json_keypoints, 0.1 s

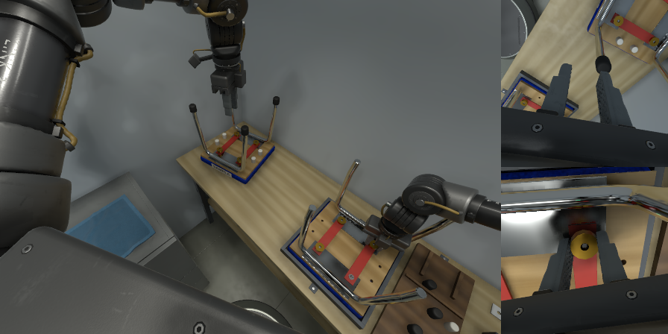R 483 -292 72, 1 -8 -100, -30 -95 7, 27. L 601 250 410, 0 -1 -100, 100 -2 0, 29. Base. Camera 124 25 753, 61 21 -76, 32 -95 0
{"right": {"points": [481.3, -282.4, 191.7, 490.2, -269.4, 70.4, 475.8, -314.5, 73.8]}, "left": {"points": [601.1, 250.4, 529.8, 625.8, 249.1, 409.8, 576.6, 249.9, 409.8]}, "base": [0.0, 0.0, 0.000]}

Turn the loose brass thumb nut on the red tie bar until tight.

{"right": {"points": [481.3, -282.8, 191.5, 501.0, -267.1, 70.1, 465.9, -318.6, 73.8]}, "left": {"points": [600.9, 250.4, 529.9, 625.7, 249.2, 409.9, 576.4, 250.0, 409.9]}}
